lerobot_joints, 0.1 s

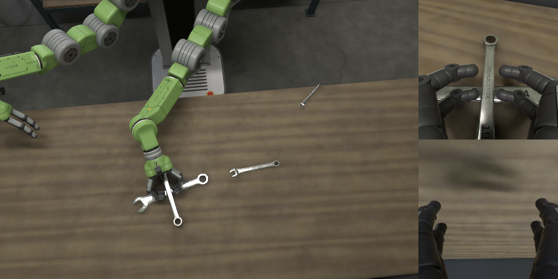R joints 46 57 47 25 134 149 -8, 560 -598 108, 34 0 -94, 0 100 0, 126, tips 18 -74 147, 18 74 147, -18 74 147, -18 -74 147. L joints -33 62 28 8 -27 -72 168, 811 -84 30, 81 23 -53, 28 -96 0, 24, tips 18 20 131, 18 -20 131, -18 -20 131, -18 20 130. Torso joints 478. Camera 966 34 1153, -29 3 -96, 9 100 1
{"right_j1.pos": 45.6, "right_j2.pos": 56.6, "right_j3.pos": 46.5, "right_j4.pos": 25.4, "right_j5.pos": 134.4, "right_j6.pos": 149.1, "right_j7.pos": -8.5, "right_grip.pos": 100, "right_thumb_x.pos": 18.4, "right_thumb_y.pos": -73.8, "right_thumb_z.pos": 146.7, "right_index_x.pos": 18.4, "right_index_y.pos": 73.7, "right_index_z.pos": 146.7, "right_middle_x.pos": -18.4, "right_middle_y.pos": 73.7, "right_middle_z.pos": 146.7, "right_ring_x.pos": -18.4, "right_ring_y.pos": -73.7, "right_ring_z.pos": 146.7, "left_j1.pos": -32.9, "left_j2.pos": 61.7, "left_j3.pos": 28.3, "left_j4.pos": 7.7, "left_j5.pos": -26.9, "left_j6.pos": -72.0, "left_j7.pos": 168.4, "left_grip.pos": 19, "left_thumb_x.pos": 18.4, "left_thumb_y.pos": 20.1, "left_thumb_z.pos": 130.8, "left_index_x.pos": 18.4, "left_index_y.pos": -20.1, "left_index_z.pos": 130.6, "left_middle_x.pos": -18.4, "left_middle_y.pos": -19.9, "left_middle_z.pos": 130.5, "left_ring_x.pos": -18.4, "left_ring_y.pos": 19.6, "left_ring_z.pos": 130.5, "t1.pos": 478.3}

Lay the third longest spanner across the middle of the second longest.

{"right_j1.pos": 45.6, "right_j2.pos": 57.4, "right_j3.pos": 46.5, "right_j4.pos": 24.9, "right_j5.pos": 134.2, "right_j6.pos": 149.3, "right_j7.pos": -8.7, "right_grip.pos": 100, "right_thumb_x.pos": 18.4, "right_thumb_y.pos": -73.8, "right_thumb_z.pos": 146.7, "right_index_x.pos": 18.4, "right_index_y.pos": 73.6, "right_index_z.pos": 146.7, "right_middle_x.pos": -18.4, "right_middle_y.pos": 73.6, "right_middle_z.pos": 146.7, "right_ring_x.pos": -18.4, "right_ring_y.pos": -73.6, "right_ring_z.pos": 146.7, "left_j1.pos": -32.9, "left_j2.pos": 62.6, "left_j3.pos": 28.4, "left_j4.pos": 8.3, "left_j5.pos": -25.8, "left_j6.pos": -73.3, "left_j7.pos": 167.5, "left_grip.pos": 33, "left_thumb_x.pos": 18.4, "left_thumb_y.pos": 30.1, "left_thumb_z.pos": 131.8, "left_index_x.pos": 18.4, "left_index_y.pos": -30.1, "left_index_z.pos": 130.6, "left_middle_x.pos": -18.4, "left_middle_y.pos": -29.9, "left_middle_z.pos": 130.5, "left_ring_x.pos": -18.4, "left_ring_y.pos": 29.6, "left_ring_z.pos": 130.5, "t1.pos": 474.3}
